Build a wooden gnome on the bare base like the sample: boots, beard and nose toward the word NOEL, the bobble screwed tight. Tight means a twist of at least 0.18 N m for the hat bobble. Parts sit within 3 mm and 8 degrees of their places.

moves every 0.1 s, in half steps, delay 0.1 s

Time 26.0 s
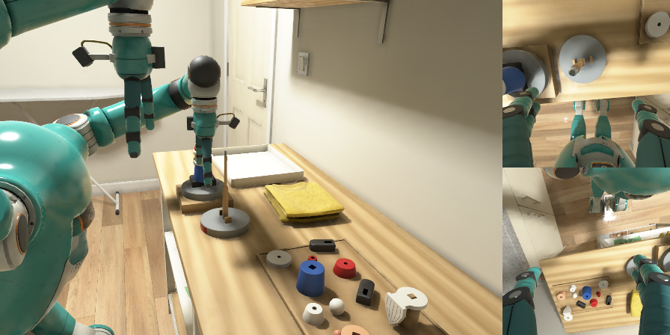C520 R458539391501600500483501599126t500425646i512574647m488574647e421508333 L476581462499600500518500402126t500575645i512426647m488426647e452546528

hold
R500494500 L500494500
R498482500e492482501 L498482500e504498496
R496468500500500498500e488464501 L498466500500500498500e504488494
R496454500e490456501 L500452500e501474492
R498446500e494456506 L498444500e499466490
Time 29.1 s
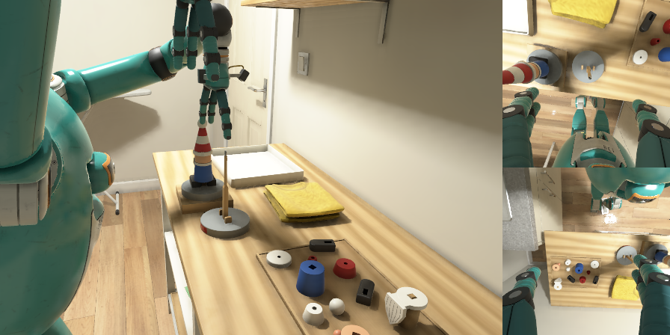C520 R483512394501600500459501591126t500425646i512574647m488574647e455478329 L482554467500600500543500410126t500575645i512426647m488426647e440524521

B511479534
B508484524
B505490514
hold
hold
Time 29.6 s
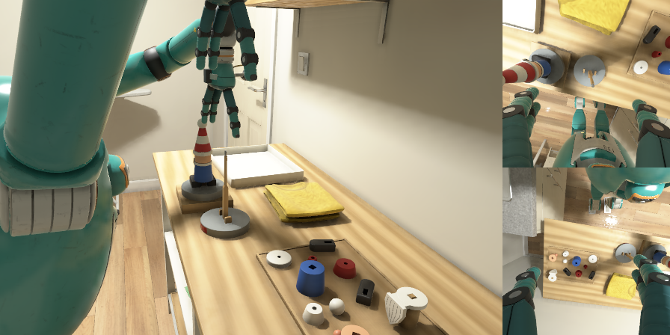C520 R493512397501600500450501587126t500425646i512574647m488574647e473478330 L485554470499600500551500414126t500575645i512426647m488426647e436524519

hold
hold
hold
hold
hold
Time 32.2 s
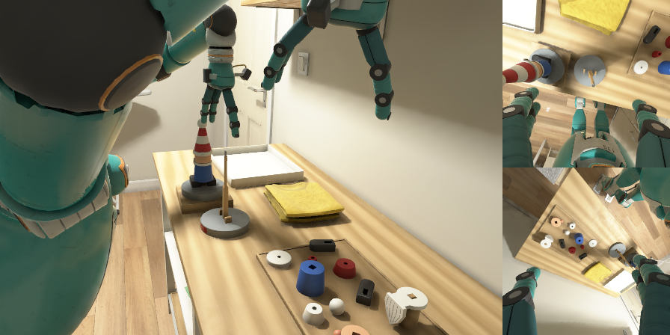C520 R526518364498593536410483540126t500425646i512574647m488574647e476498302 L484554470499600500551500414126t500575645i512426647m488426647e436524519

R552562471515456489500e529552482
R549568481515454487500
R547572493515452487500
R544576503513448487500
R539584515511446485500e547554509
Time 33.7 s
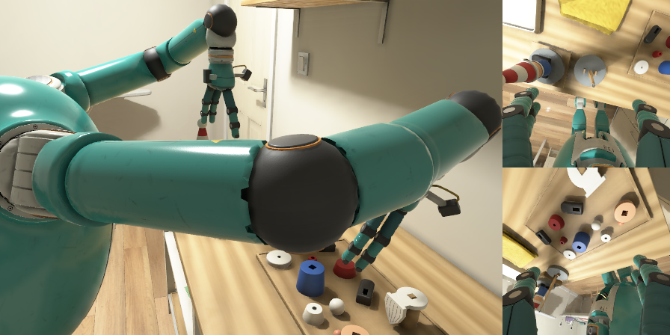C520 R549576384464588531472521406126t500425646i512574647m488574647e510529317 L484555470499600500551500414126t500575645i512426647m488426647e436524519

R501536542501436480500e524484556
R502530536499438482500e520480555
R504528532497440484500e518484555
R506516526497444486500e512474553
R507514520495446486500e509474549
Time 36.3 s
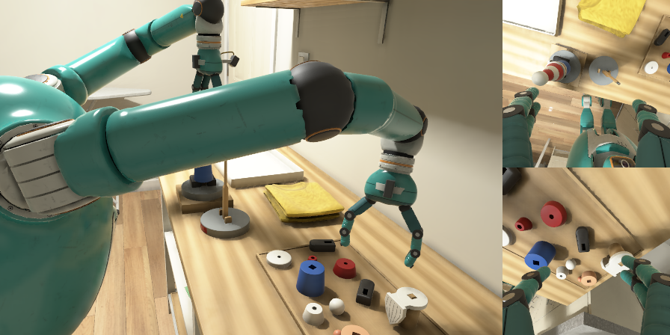C520 R564594396486596474589500454097t500441646i512555647m488555647e520519360 L475547486500600500551500414126t500575645i512426647m488426647e417511527

Rt500507500i500489500m500489500 L437498604
Rt500508500i500489500m500489500 L437496606
Rt500509500i500488500m500488500 L437494606
Rt500509500i500489500m500489500 L437498606
Rt500509500i500495500m500495500 L439502602
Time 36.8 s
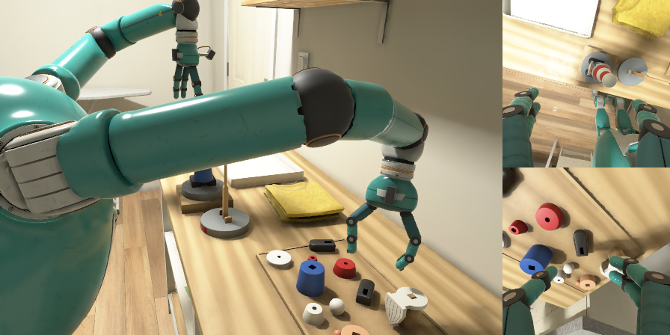C520 R564596396487596474589500454070t500452646i512538647m488538647e520520361 L457546515500600499551500414126t500575645i512426647m488426647e390513536

Rt500509500i500496500m500496500 L446526593
Rt500511500 L455550573
Rt500505499i500494499m500494499 L473554544
Rt500502500i500499500m500499500 L491546517
Rt500505499i500497499m500497499 L500528502
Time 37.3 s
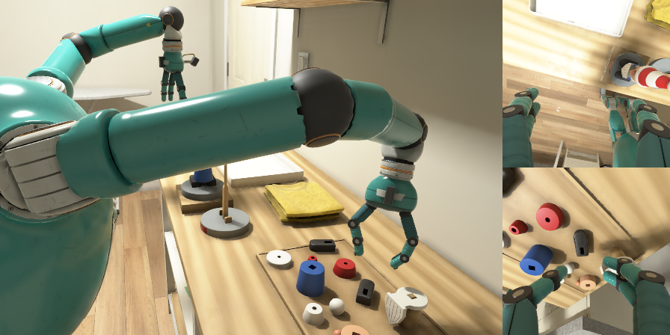C520 R564596396487596474589500454048t500466646i512530647m488530647e520521361 L444555536500600499551500414126t500575645i512426647m488426647e373517537

Rt500512497i500493498m500493498
Rt500502500i500501500m500501500
hold
R500502500
R498516500
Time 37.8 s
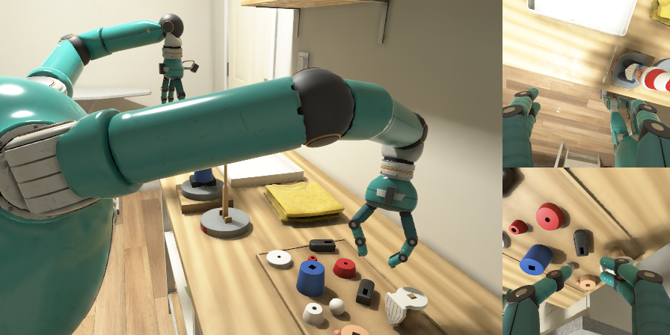C520 R564596396487596474589500454041t500470645i512528646m488528646e520521361 L443558537500600500551500414126t500575645i512426647m488426647e372518537

R496532502500498500500t500501500i500500501m500500501
R492550503500496500500t500504500i500497500m500497500
R490562503500496500500t500502500i500498500m500498500
R492558501t500504499i500496499m500496499
R496548502500498500500t500501500i500499500m500499500
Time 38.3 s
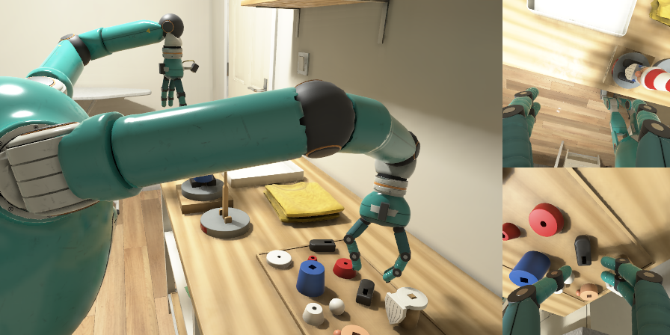C520 R562606397487595473590500456040t500471645i512528647m488528647e521525361 L444558537500600500551500414126t500575645i512426647m488426647e372518537

R498538502t500504499i500497499m500497499e501514510
R498532500t500502500i500497500m500497500
R500518500t500510500i500489500m500489500
Rt500503500i500498500m500498500
Rt500501500i500499500m500499500
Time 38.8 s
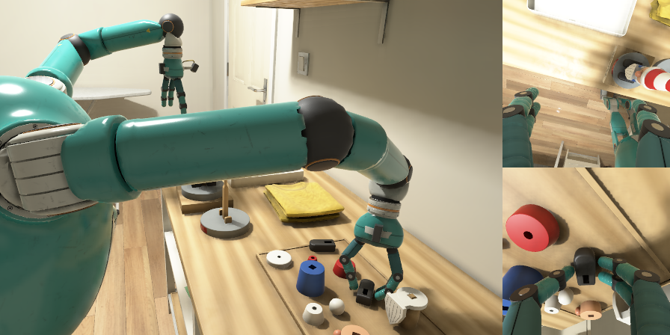C520 R562616397487595473590500457030t500476645i512523646m488523646e522529363 L444558537500600500551500414126t500575645i512426647m488426647e372518537

Rt500502499i500498499m500498499
Rt500509497i500493498m500492498
Rt500514495i500489497m500488497
Rt500514495i500489497
R500496500
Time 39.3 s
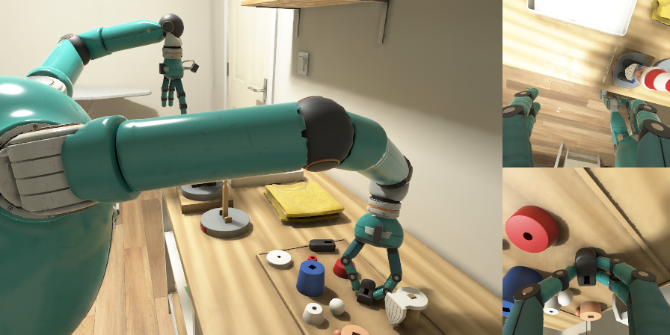C520 R562616397487595473590500457024t500480644i512520646m488520646e522529363 L444558537500600500551500414126t500575645i512426647m488426647e372518537

R500480500
R498460502500498500500
R483434511500490500500
R464422522500476500500
R435444544500456500500
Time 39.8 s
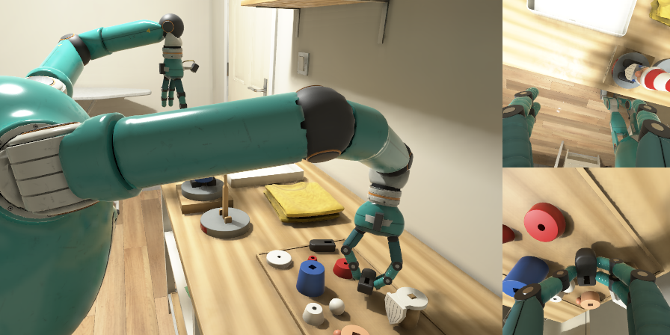C520 R560608398488596473592500460023t500480644i512520646m488520646e521524361 L444558537500600500551500414126t500575645i512426647m488426647e372518537

R410476558500440500500e487456509
R399494565500432500500e488464525
R395500567500430502500
R397500567500430502500
R397502567500430500500
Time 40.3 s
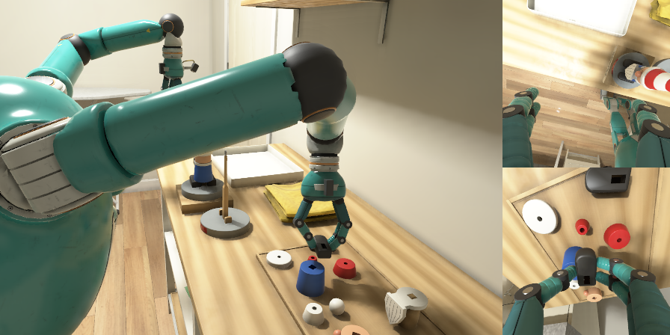C520 R538600413504596471599500514023t500480644i512520646m488520646e518513364 L444558537500600500551500414126t500575645i512426647m488426647e372518537

R399500565500432500500e484482557
R399500565500432502500e482484561
R397500565500430502500e480488563 L500500502
R399502565502430502500e478490563
R399500565502430500500 Le496496498
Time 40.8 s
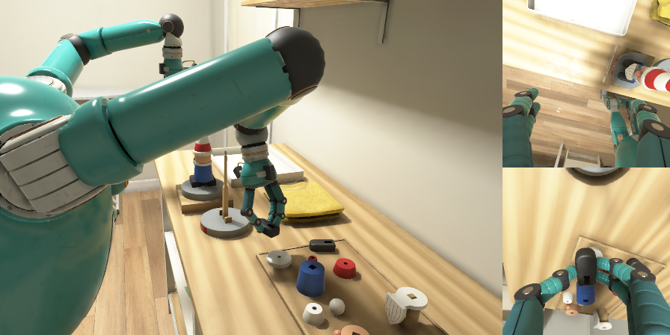C520 R510600432521595479569500572023t500480644i512520646m488520646e513509380 L444558537499600500551500414126t500575645i512426647m488426647e372518537

R400502563500432500500
R399498565500432500500
R400502563500430502500
R401500566502430502500
R409502566502432502500e458504559
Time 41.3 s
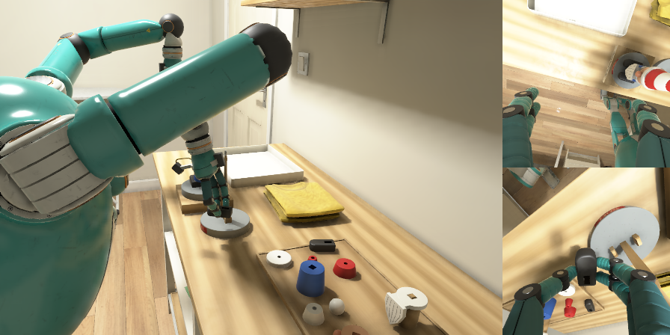C520 R482600451530595497509501600023t500480644i512520646m488520646e504508399 L444558537500600500551500414126t500575645i512426647m488426647e371517537

R446514564502442500500
R486526559500456500500
R517532541500476502500
R530522524
R523512510
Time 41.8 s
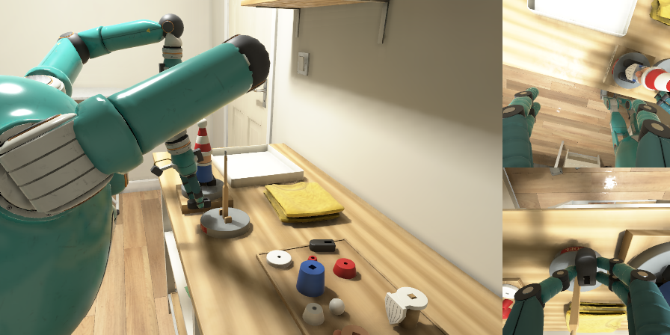C520 R471605467527596510463501593023t500480644i512520646m488520646e498513410 L444558537500600500551500414126t500575645i512426647m488426647e371517536

hold
hold
hold
R516500505500498500500
R529500510500496502500
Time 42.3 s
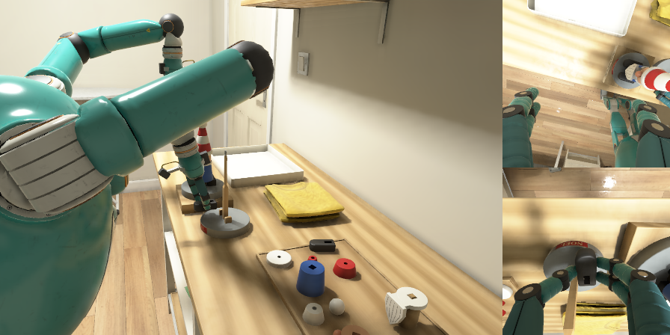C520 R474606468527596510463500593023t500480644i512520646m488520646e499515410 L444558537500600500551500414126t500575645i512426647m488426647e371517536

R535502510502496504500
R533502510
R522502507t500512496m500489496
hold
R500500500
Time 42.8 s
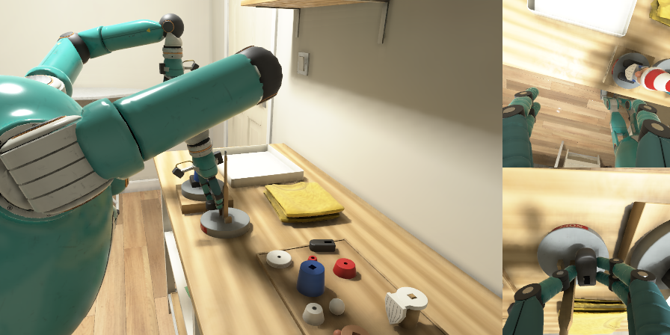C520 R482607471525596512460499592023t500480644i512520646m488520646e503517407 L444558537500600500551500414126t500575645i512426647m488426647e371517536

R500500500500498500500
hold
hold
hold
R500504500
R502508500498500502500
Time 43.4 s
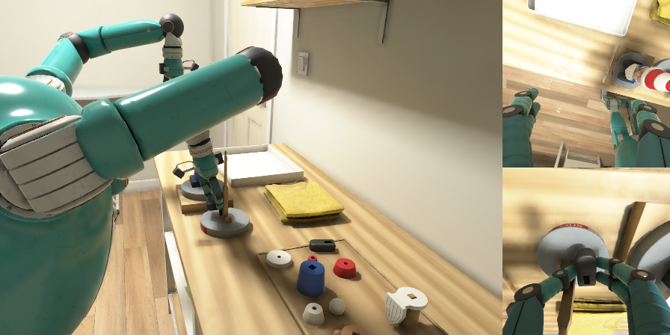C520 R482607471525596512460499592023t500480644i512520646m488520646e503517407 L444558537500600500551500414126t500575645i512426647m488426647e371517536

R502510500
R500510500
R500512500
R500512500
R500512500
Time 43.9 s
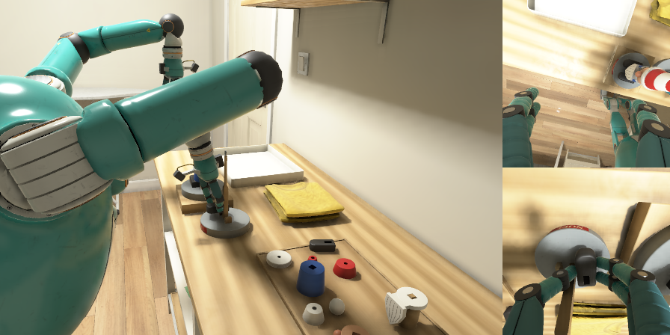C520 R482609471524596511460500592023t500480644i512520646m488519646e503519407 L444558537500600500551500414126t500575645i512426647m488426647e371517536

R500510500
R500510500
R500510500
hold
R500502500
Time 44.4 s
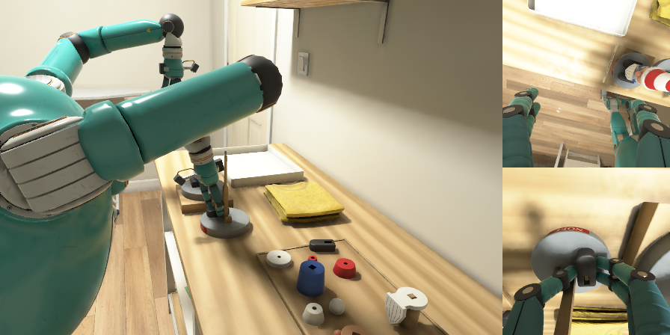C520 R482612471524596511460500592023t500480644i512520646m488519646e503521408 L444558537500600500551500414126t500575645i512426647m488426647e371517536

hold
hold
Rt500506498i500495498m500495498
Rt500501500i500499500m500499500
Rt500498500i500502500m500501500
Rt500497500i500503500m500503500
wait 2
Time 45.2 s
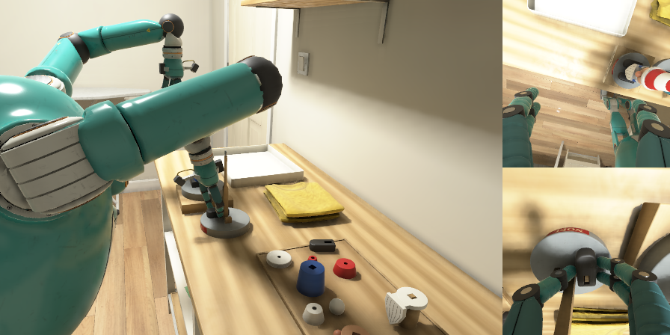C520 R482613471524596511460500592028t500477645i512522646m488522646e503521408 L444558537500600500551500414126t500575645i512426647m488426647e371517536

R498490500
R494472498
R477458486500502500500t500497500i500503500m500503500e492464493
R448456468500508500500e482452499
R441464448498526500500t500495500i500505500m500505500e482460501
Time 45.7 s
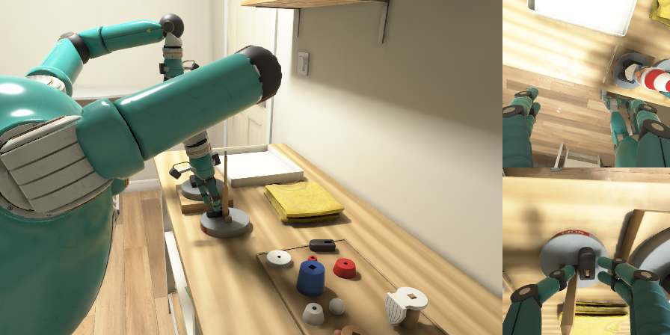C520 R478606469524596511461499592033t500475645i512525646m488524646e502517407 L444558537500600500551500414126t500575645i512426647m488426647e371517536

R462476433498552500500t500496501
R491488429498570500500t500496501i500504501m500504501
R513494433498576500500
R522500437498576502500t500497500i500503500m500503500
R526502440500578502500m500502500e516490469
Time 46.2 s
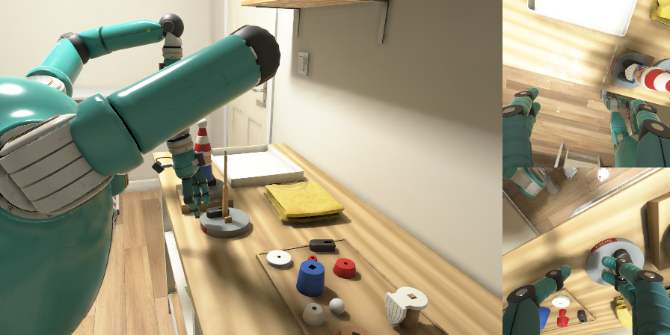C520 R473601451526596496515500599043t500469646i512530647m488530647e501509404 L444558537500600500551500414126t500575645i512426647m488426647e371517537

R526502440500578500500t500497500i500503500m500503500
R526502440498576500500i500502500
R528504446498576502500t500498500i500502500m500503500
R533502456500576500500m500502500
R536500466500576500500t500498500i500502500m500502500e519496457
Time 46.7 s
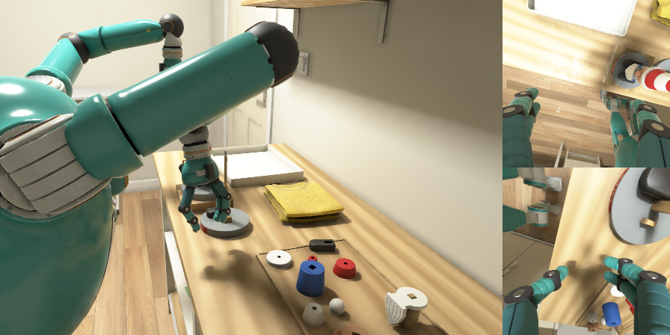C520 R481602435516597481577500563050t500466646i512533647m488533647e507508393 L444558537500600500551500414126t500575645i512426647m488426647e371517536

R540500475498576500500e517498461
R543500487500576500500t500498500i500502500m500502500e517504463
R547502493500574500500t500498500e516510467
R550502499500574500500t500498500i500502500m500502500e514508469
R550502503500576500500i500502500e512508473
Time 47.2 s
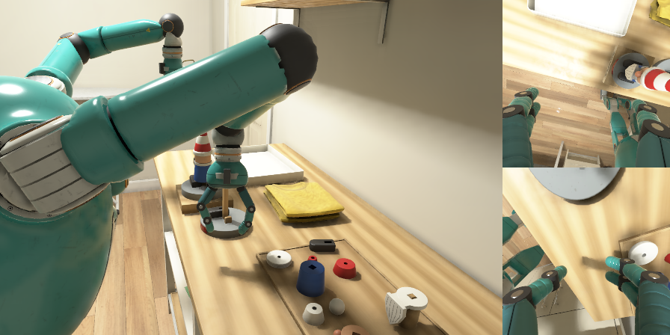C520 R492602429500597475600500496054t500464645i512535647m488535647e512508383 L444558537500600500551500414126t500575645i512426647m488426647e371517536

R552502505500576500500t500498500i500502500m500502500e510506475
R552502507500576500500
R550502507500574500500t500498500i500502500m500502500
R552500505500574500500m500502500
R552500505500576500500t500498500i500502500m500502500
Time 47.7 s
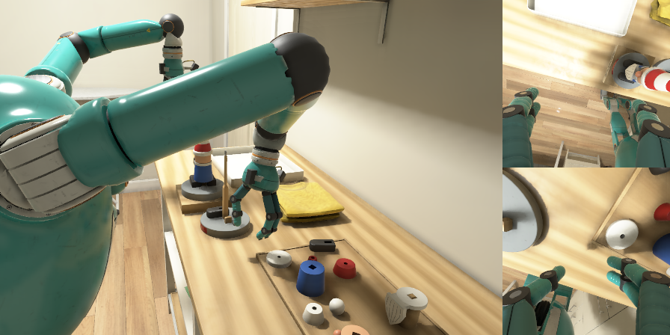C520 R506603431483597482572500431059t500461645i512537647m488537647e515511376 L444558537500600500551500414126t500575645i512426647m488426647e371516536

R550502505500576500500e503498478
R550502505500576498500t500498500i500502500m500502500
R550500505500574498500i500502500
R552498505500576500500t500498500i500502500m500502500
R550502503500576500500i500502500
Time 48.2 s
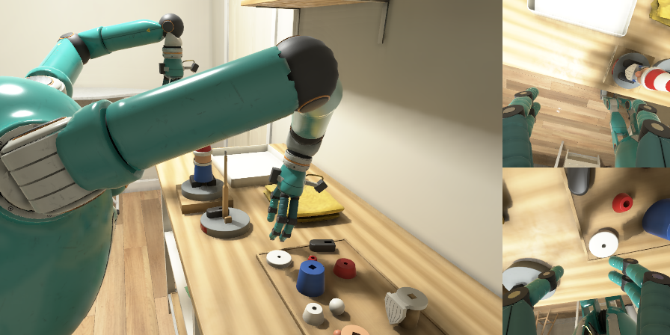C520 R519603433476597498508500400063t500459645i512540647m488539647e517512370 L444558537500600500551500414126t500575645i512426647m488426647e371517537

R550502505500576500500t500498500i500502500m500502500
R550502505500576500500m500502500
R548502505498574500500t500498500i500502500m500502500e496490496
R548502505498576500500m500502500e494484504
R548502505498576498500t500498500i500502500m500502500e498496496
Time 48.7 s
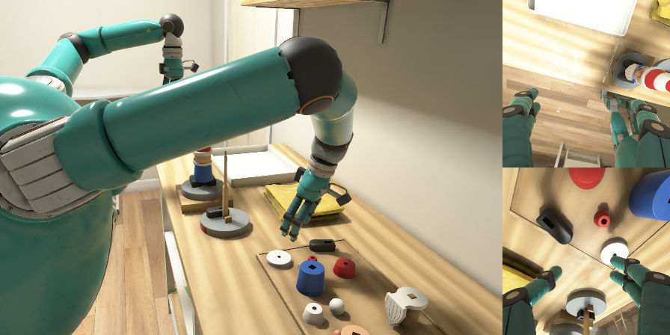C520 R533603434481597514440499420068t500457645i512542647m488542647e517512366 L444558537500600500551500414126t500575645i512426647m488426647e371517537

R548504505498576500500e501502490
R550502505500576500500t500498500i500502500m500502500e503506490
R546508505500574500500e504508502
R540512505498566500500i500502500m500502500e502506506
R530516504500548500500t500499500e503510508
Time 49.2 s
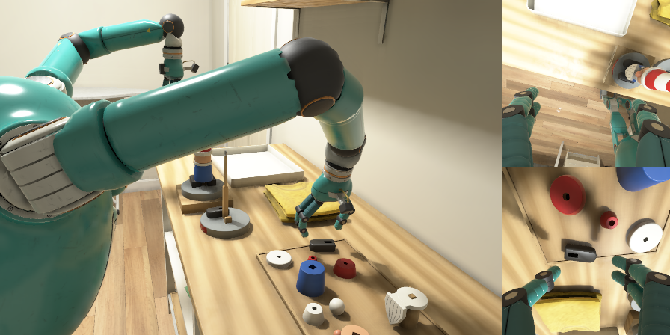C520 R546605436495597522402500479072t500455645i512544647m488544647e517512365 L444558537500600500551500414126t500575645i512426647m488426647e371517537

R518520501500528500500e504512504
R508508501500512498500e502504504
Re500500500
R498500500500500500500
hold
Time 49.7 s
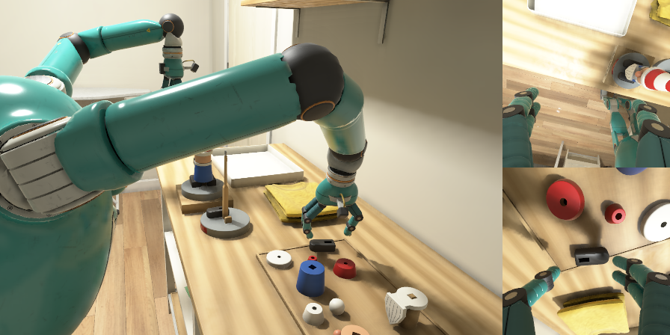C520 R549608436500597522400500497074t500454645i512545647m488545647e518514366 L444558537500600500551500414126t500575645i512426647m488426647e371517536

R496508502500498500500t500502500i500498500m500498500
R488526503500494500500t500507500i500495500m500495500
R486538503500492500500t500501500i500499500m500499500
R492542501t500506500i500495500m500495500
R498532500t500503500
R500516498t500510500i500489500m500489500
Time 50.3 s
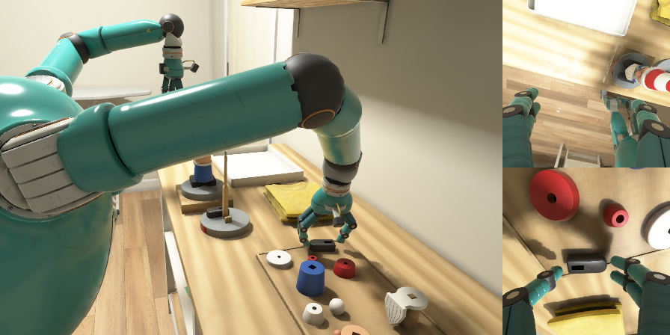C520 R547615437499597523400500493067t500458645i512542647m488542647e519517368 L444558537500600500551500414126t500575645i512426647m488426647e371517536

Rt500505500i500496500m500496500
Rt500502500i500498500m500498500
Rt500504500i500498500m500497500
Rt500510498i500492499m500492499
Rt500516497i500488498m500488498
Rt500516496i500487498m500487498
R498490500t500516496i500487497m500486497
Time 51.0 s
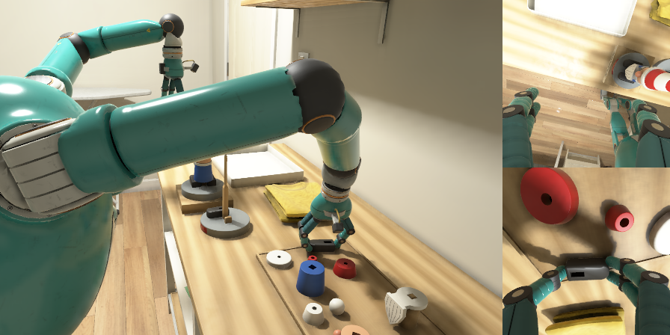C520 R547617437499597523400500493053t500466645i512535647m488535647e519518368 L444558537500600500551500414126t500575645i512426647m488426647e371517536

R496474502
R478458505500496500500i500487498
R447448510500490500500m500487498
R419454515500484500500
R399472517498482500500
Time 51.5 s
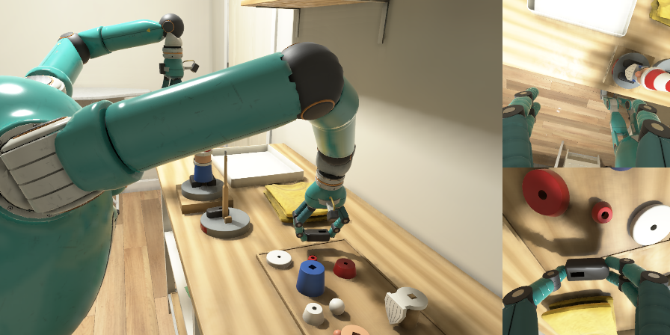C520 R542609438498597523401500490052t500466645i512534646m488535646e517512366 L444558537500600500551500414126t500575645i512426647m488426647e371517536

R389486519498480502500
R386490520500480502500
R386490520500480500500
R386490520500480500500e471462540
R396494527500482502500e471470550
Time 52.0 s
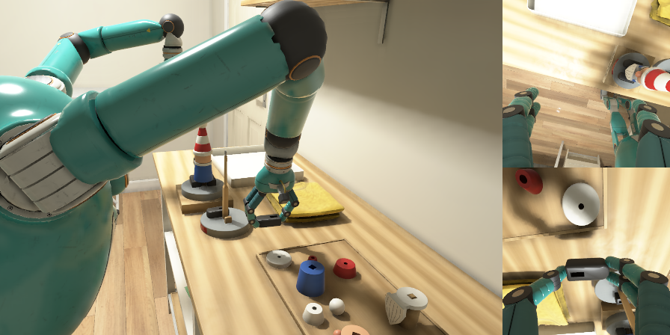C520 R512603443494598521404501472052t500466645i512534647m488535646e511501371 L444558537500600500551500414126t500575645i512426647m488426647e371517536

R411502538500486502500e472482560
R431512549500490502500e477500567
R452518557e484512563
R471520550500498500500
R481514539
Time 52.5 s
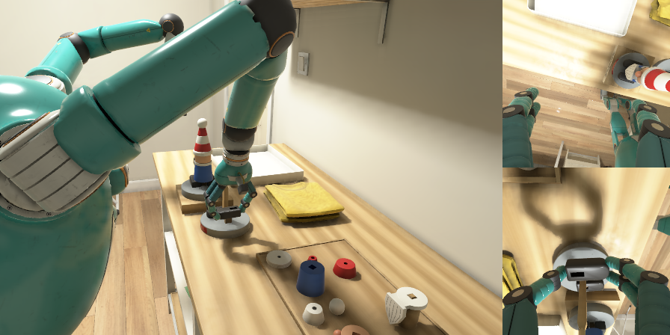C520 R490605454491598520408500461052t500466645i512534647m488535646e504497388 L444558537500600500551500414126t500575645i512426647m488426647e371517536

R490508523
hold
R500500502
R500500500
hold
R500502498
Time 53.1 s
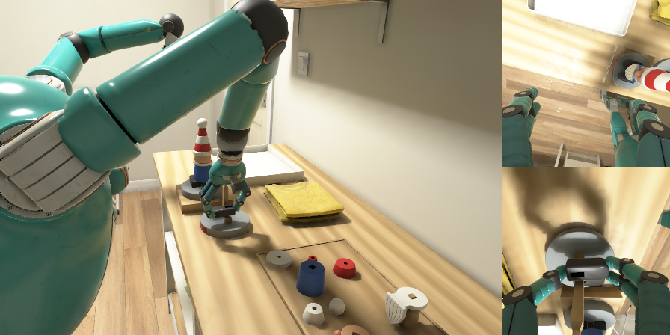C520 R487607460491598520408500461052t500466645i512534647m488535646e502499394 L444558537500600500551500414126t500575645i512426647m488426647e371517536

R502504496500498502500
R502508496
R500510498500498500500
R500510498
R500510500
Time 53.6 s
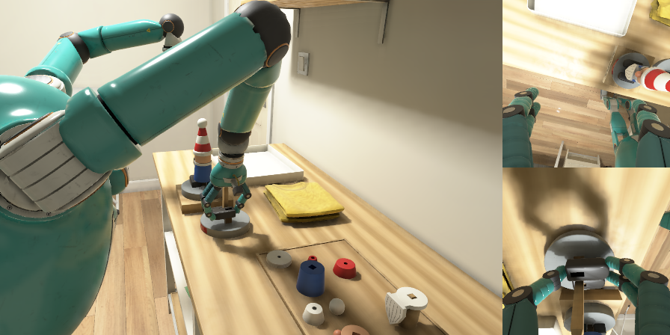C520 R488609460491597520409500460052t500466645i512534647m488535646e503501393 L444558537500600500551500414126t500575645i512426647m488426647e371517536

R500510500
R500510500
R500508500
R500508500
R500510500
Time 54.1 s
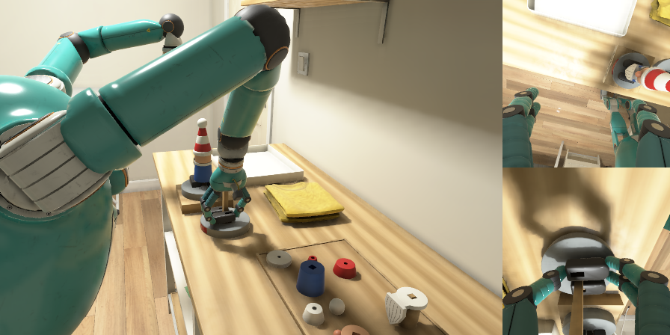C520 R488611459491597520409500459052t500466645i512534647m488535646e504502395 L444558537500600500551500414126t500575645i512426647m488426647e371517536

R500510500
R500508500
hold
R500500500
hold
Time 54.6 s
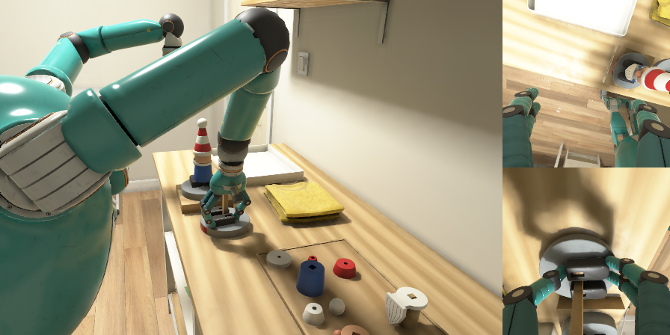C520 R487613460491597520409500459052t500466645i512534646m488535646e503503396 L444558537500600500551500414126t500575645i512426647m488426647e371517536

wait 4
Rt500515497
Rt500507499i500494499m500494499
Rt500499500i500501500m500501500
Rt500498500i500502500m500502500
Rt500498500i500503500m500503500
Rt500497500i500504500m500504500
Rt500497500
Rt500497500i500502500m500501500
hold
R500490498
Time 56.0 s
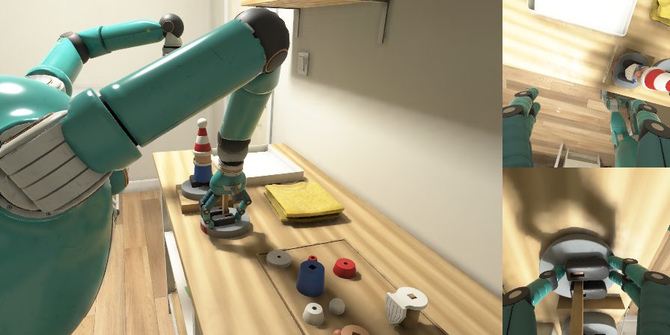C520 R487613460491597520409500459062t500461645i512539646m488540646e503503396 L444558537500600500551500414126t500575645i512426647m488426647e371517536

R502472494t500499500
R512460475i500501500m500501500
R526458446
R541464425502496502500t500499500i500501500
R556470412504494502500
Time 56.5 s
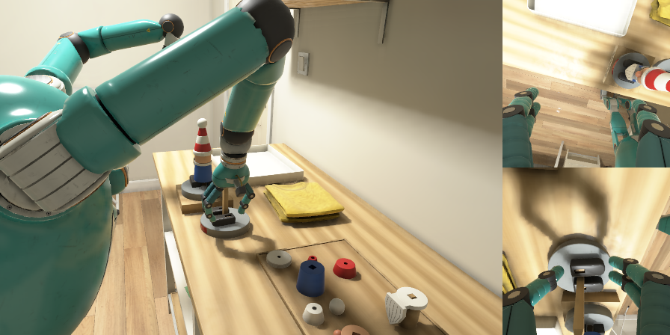C520 R490606453491597520409500460063t500459645i512540646m488540646e505498387 L443558537500600500551500414126t500575645i512426647m488426647e371517536

R568480406506490502500t500498500i500502500m500501500
R574486411508486505500t500499500i500501500
R578490413510486505500t500498500i500502500m500502500
R582490415510486505500t500499500i500501500m500501500
R582492413508484505500t500498500i500502500m500502500e499538398
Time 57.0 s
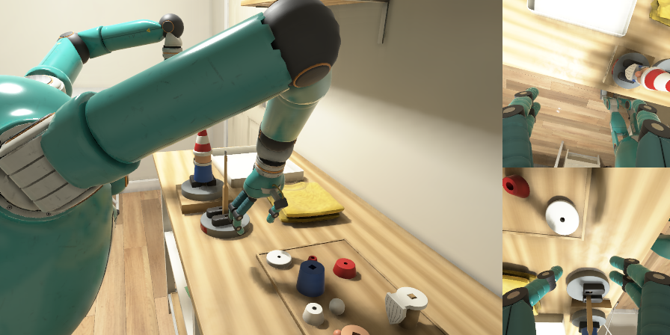C520 R509600429485595526413500451066t500458645i512541646m488541646e513503352 L444558537500600500551500414126t500575645i512426647m488426647e371517536

R580492415508484505500t500499500i500501500m500501500e492532415
R578494417510486505500t500499500i500502500m500502500
R575496421510486505500t500499500
R560504438506488504500i500501500
R539516461502492502500
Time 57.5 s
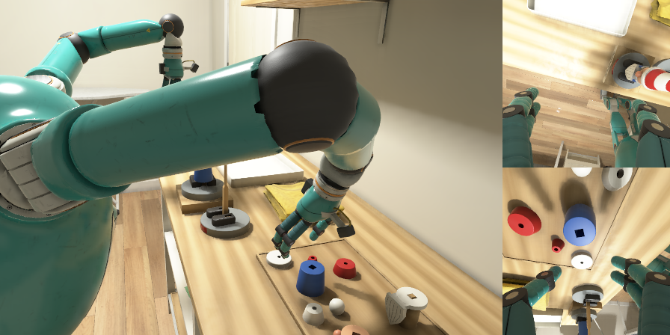C520 R530598406476592531420500439070t500456645i512543646m488543646e511513328 L444558537500600500551500414126t500575645i512426647m488426647e371517536

R519516481502496500500
R506508494
hold
hold
R500502502t500501500i500499500m500499500
